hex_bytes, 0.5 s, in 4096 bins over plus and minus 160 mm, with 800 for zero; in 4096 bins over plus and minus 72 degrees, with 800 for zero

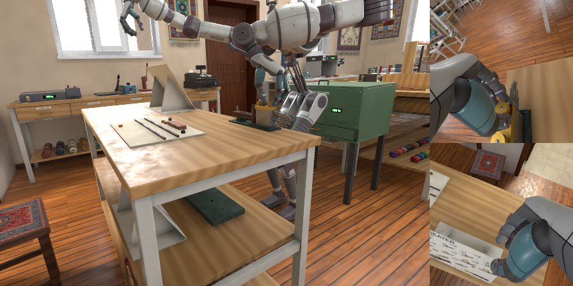R -463 -265 1609, 55 84 4, -73 50 -46, 30, tips 21 33 153, 30 83 154, 6 83 154. L 192 109 862, -1 100 -2, -84 0 55, 19, tips 22 -38 153, 33 -77 154, 9 -77 154. Camera 1034, -1 29 96, 100 4 0

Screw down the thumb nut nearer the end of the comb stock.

806803800800800800C0C8008008008008008008008008007F77EA7FF7CD801D4CF878017F17FD80A8157FC7FF8127F9
